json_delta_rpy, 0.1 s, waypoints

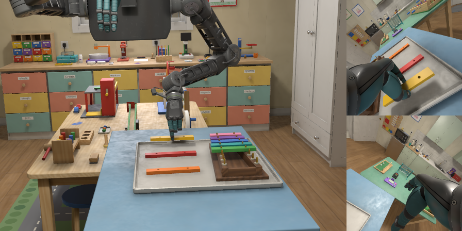R 625 -28 497, 0 0 -100, 100 0 0, 96, tips 15 -12 123, 21 106 124, 4 106 125, -13 107 122. L 242 151 56, 1 0 -100, -100 1 -1, 11, tips 15 -27 124, 15 -63 126, 6 -44 65, -10 -41 57. Camera 1924 67 555, -97 5 -24, 6 100 -2

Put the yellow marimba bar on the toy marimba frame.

{"right": {"position": {"x": 0.3, "y": 0.2, "z": 0.2}}, "left": {"position": {"x": 17.3, "y": 14.3, "z": 17.5}, "rotation": {"roll": -0.3, "pitch": -0.3, "yaw": 0.5}, "grip": 0.00, "thumb": {"thumb_x": 0.7, "thumb_y": -11.7, "thumb_z": -2.8}, "index": {"index_x": 1.9, "index_y": 12.7, "index_z": -3.9}, "middle": {"middle_x": 0.0, "middle_y": 0.0, "middle_z": -1.3}}}
